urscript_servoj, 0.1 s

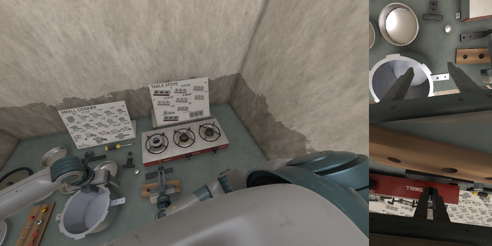R joints 15 9 -96 93 -52 -97 -78, 397 26 56, 91 -10 -39, 11 99 0, 11. L joints 44 59 -75 134 56 -87 66, 377 282 186, 0 -1 -100, -11 -99 1, 90. Torso joints 934. Base. Camera 124 -24 852, 58 -22 -78, -35 -94 0
servoj([0.2616, 0.1633, -1.6804, 1.6225, -0.9003, -1.6916, -1.3694]) # right
rq_move(233) # right
servoj([0.7649, 1.0369, -1.3027, 2.3402, 0.9822, -1.5231, 1.1504]) # left
rq_move(76) # left
set_torso([0.934])
set_base([0.000, 0.000, 0.0000])

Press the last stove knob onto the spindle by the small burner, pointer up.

servoj([0.2884, 0.1660, -1.6569, 1.5952, -0.8722, -1.6510, -1.3618]) # right
rq_move(254) # right
servoj([0.7652, 1.0362, -1.3026, 2.3392, 0.9828, -1.5233, 1.1500]) # left
set_base([0.000, 0.000, -0.0001])
